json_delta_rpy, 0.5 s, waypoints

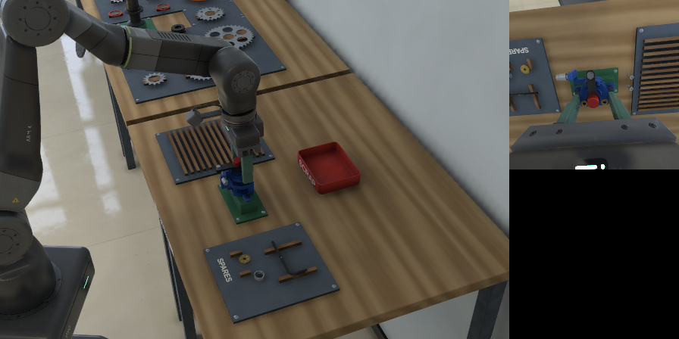R 509 192 83, 0 -1 -100, -41 91 -1, 53. Base. Camera 662 -853 941, -9 77 -63, 100 8 -5

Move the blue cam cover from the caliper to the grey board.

{"arm": {"position": {"x": -0.7, "y": 49.9, "z": 18.7}, "rotation": {"roll": -0.3, "pitch": -0.3, "yaw": 0.0}, "grip": 0.39}, "base": {"forward": -0.1, "left": 0.5, "turn_left": 0.0}}
